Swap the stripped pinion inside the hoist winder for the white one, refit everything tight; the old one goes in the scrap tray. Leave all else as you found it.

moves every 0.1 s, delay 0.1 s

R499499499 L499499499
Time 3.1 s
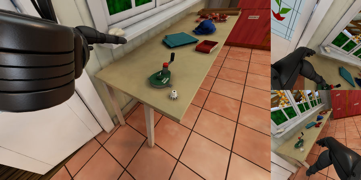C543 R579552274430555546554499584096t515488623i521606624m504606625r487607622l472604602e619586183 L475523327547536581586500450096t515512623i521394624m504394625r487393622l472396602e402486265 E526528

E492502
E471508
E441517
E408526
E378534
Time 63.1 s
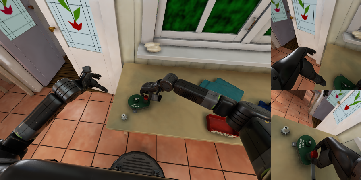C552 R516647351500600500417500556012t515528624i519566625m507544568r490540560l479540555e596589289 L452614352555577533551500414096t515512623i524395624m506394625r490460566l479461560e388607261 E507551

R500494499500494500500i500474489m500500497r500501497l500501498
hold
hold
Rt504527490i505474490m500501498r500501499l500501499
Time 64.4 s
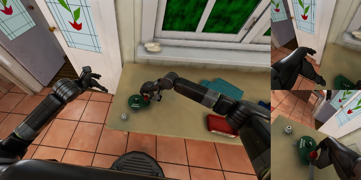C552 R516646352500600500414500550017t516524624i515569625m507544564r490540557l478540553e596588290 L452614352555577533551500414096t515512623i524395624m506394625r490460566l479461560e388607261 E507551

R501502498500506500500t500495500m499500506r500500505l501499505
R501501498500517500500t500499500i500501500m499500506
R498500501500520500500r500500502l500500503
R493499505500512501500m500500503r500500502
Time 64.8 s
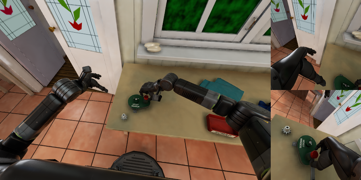C552 R516647351501600500419500559026t515517624i515575625m506543571r491540562l479539557e596589289 L452614352555577533551500414096t515512623i524395624m506394625r490460566l479461560e388607261 E507551

R493499510l500500502
R499500514r500500502
R501499516t499503500r500500502e493494508
R496499516501500500500t498507499
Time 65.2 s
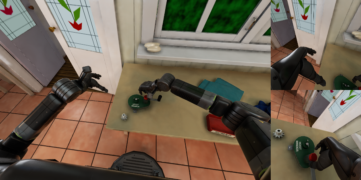C551 R514647355500600500426500567031t516513625i515575625m506543574r491540564l479539559e593590290 L452614352555577533551500414096t515512623i524395624m506394625r490460566l479461560e388607262 E507551

R488499512t499509499
R482500506500500500500t502509499
R481499496t505507500
R485500486t506504501
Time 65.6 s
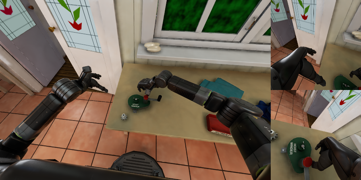C552 R511647360500600500426500567025t510519623i515575625m506543574r491540566l479539560e588589293 L452614352555577533551500414096t515512623i524395624m506394625r490460566l479461560e387607261 E507551

R493500480t506499501
R504501479t505495501
R513500484t502494501
R518501491t500493501
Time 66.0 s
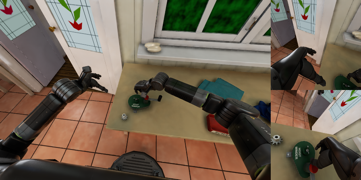C552 R508647355500600500426500567019t518525624i515575625m506543574r491540566l479539560e589590293 L453614352555577533551500414096t515512623i524395624m506394625r490460566l479461560e388607261 E507551

R518500499t497494501
R516500507t495496500
R511499513t494499500
R504499517
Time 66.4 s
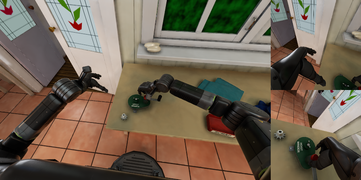C551 R513647353500600500426500567029t519515625i515575625m506543574r491540566l479539560e593590290 L452614352555577533551500414096t515512623i524395624m506394625r490460566l479461560e387607262 E507551

R495499516t497504499
R487499512t499505499
R483499504t502506499
R481498495t504505500
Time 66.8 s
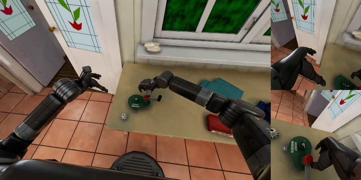C552 R513647360500600500426500567029t510515624i515575625m506543574r491540566l479539560e589589293 L452614352555577533551500414096t515512623i524395624m506394625r490460566l479461560e387607261 E507551

R485499486t507504500
R491500479t509501501
R503502478t509495501e512502493
R513502482t505492501e517499492
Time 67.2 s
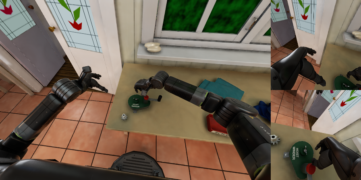C552 R507646356500600500425500567018t514526623i515575625m506543574r491540566l479539560e587590293 L453614351555577533551500414096t515512623i524395624m506394625r490460566l479461560e388607261 E507551

R519501491t501492501
R519500499t498493501
R517499501t496496501
R514499497t495499500
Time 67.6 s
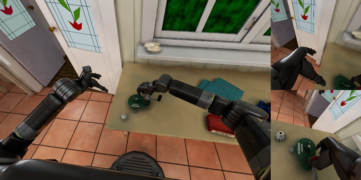C551 R512647353500600500426500567027t520517624i515575625m506543574r491540566l479539560e593590291 L453614352555577533551500414096t515512623i524395624m506394625r490460566l479461560e388607262 E507551

R510499494t496501500
R505499495t498502500
Rt499502500
Rt500502500
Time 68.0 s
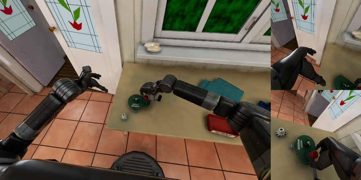C552 R516647352500600500426500567028t515516625i515575625m506543574r491540566l479539560e596589289 L452614352555577533551500414096t515512623i524395624m506394625r490460566l479461560e388607261 E507551

hold
Rt500503499i500498500
Rt500506499i500496500
Rt500505500
R501499499i500496500
Rt500503500i500496500
